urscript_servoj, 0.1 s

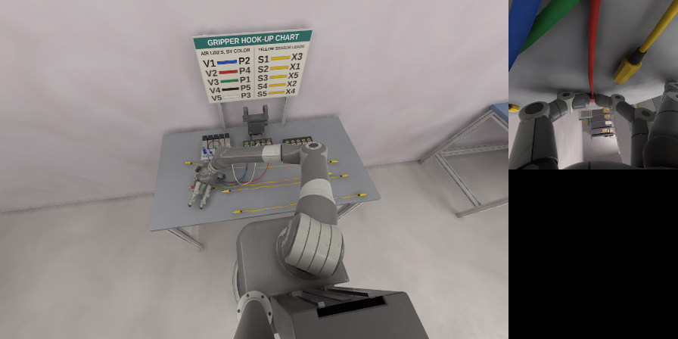R joints 31 109 73 101 105 -46 75, 486 397 859, -12 68 -72, -99 -3 13, 7, tips 0 -18 157, 30 121 160, 0 12 160, -30 121 160. Torso joints 910. Base. Camera 7 146 1763, 51 -8 -86, -15 -99 0
servoj([0.5327, 1.9027, 1.2677, 1.7641, 1.8398, -0.8034, 1.3077])
rq_move(244)
set_thumb([0.000, -0.018, 0.157])
set_index([0.030, 0.121, 0.160])
set_middle([0.000, 0.012, 0.160])
set_ring([-0.030, 0.121, 0.160])
set_torso([0.910])
set_base([0.000, 0.000, 0.0000])

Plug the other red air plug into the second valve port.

servoj([0.5312, 1.9060, 1.2662, 1.7607, 1.8421, -0.8046, 1.3054])
rq_move(255)
set_thumb([0.000, -0.014, 0.156])
set_index([0.030, 0.117, 0.163])
set_middle([0.000, 0.004, 0.156])
set_ring([-0.030, 0.115, 0.165])
set_base([0.000, 0.000, -0.0002])
